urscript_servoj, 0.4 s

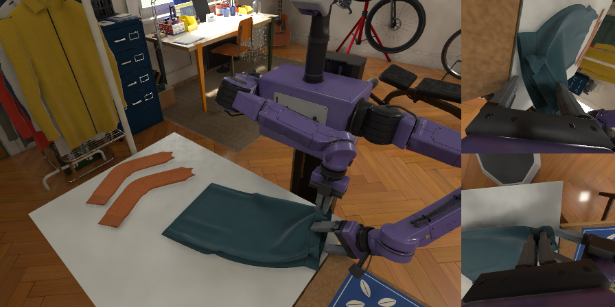R joints 112 -19 80 88 -49 -91 127, 302 200 904, 14 -1 -99, -9 100 -2, 11. L joints 101 96 57 123 -28 -67 -153, 355 239 847, -1 -80 -60, 9 -60 79, 76. Torso joints 681. Base. Camera 904 400 1567, -58 -54 -60, -65 76 -5
servoj([1.9576, -0.3391, 1.3956, 1.5376, -0.8537, -1.5909, 2.2091]) # right
rq_move(226) # right
servoj([1.7623, 1.6767, 1.0024, 2.1527, -0.4974, -1.1651, -2.6733]) # left
rq_move(49) # left
set_torso([0.681])
set_base([0.000, 0.000, 0.0000])

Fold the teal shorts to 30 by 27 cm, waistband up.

servoj([1.9591, -0.3378, 1.3973, 1.5397, -0.8523, -1.5908, 2.2097]) # right
rq_move(239) # right
servoj([1.7562, 1.6638, 0.9923, 2.1909, -0.5283, -1.1235, -2.6553]) # left
set_base([0.000, 0.000, 0.0001])
